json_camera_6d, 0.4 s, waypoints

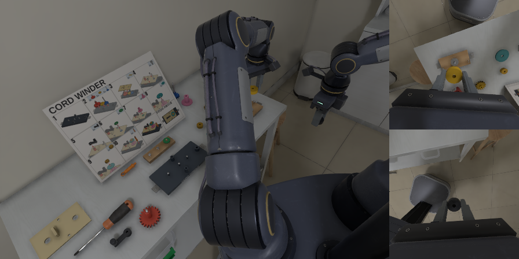R 412 -35 767, 8 68 73, 74 -53 41, 31. L 224 -157 889, 8 67 74, -92 34 -21, 38. Base. Camera 696, -8 -67 -74
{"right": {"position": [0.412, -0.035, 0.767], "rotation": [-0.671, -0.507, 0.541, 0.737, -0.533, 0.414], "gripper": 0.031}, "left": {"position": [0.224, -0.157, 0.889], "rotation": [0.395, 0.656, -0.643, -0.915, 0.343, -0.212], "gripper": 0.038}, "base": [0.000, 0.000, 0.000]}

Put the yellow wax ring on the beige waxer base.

{"right": {"position": [0.412, -0.035, 0.767], "rotation": [-0.671, -0.507, 0.541, 0.737, -0.533, 0.415], "gripper": 0.001}, "left": {"position": [0.224, -0.133, 0.914], "rotation": [0.395, 0.657, -0.642, -0.915, 0.344, -0.211], "gripper": 0.033}, "base": [0.000, 0.000, 0.000]}
